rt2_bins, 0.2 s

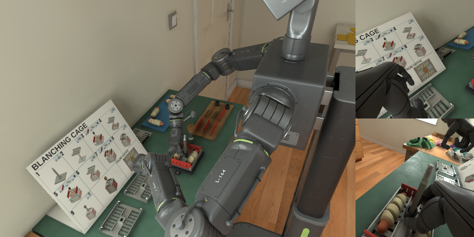R 400 0 46, -42 -1 -91, 0 100 -1, 10, tips 12 23 104, 13 54 106, 6 37 57, -8 35 50, -18 34 46. L 448 205 130, 7 -36 -93, -98 17 -14, 18, tips 14 -18 91, 14 -61 92, 5 -36 62, -8 -34 55, -18 -33 50. Base. Camera 15 759 855, 38 -71 -59, -90 -44 -5

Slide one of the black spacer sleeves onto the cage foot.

0 128 128 129 128 128 128 228 127 125 128 127 132 129 128 128 127 128 128 128 128 128 127 128 128 128 128 128 128 196 128 128 128 128 128 128 128 128 128 128 128 128 128 128 128 128 128 128
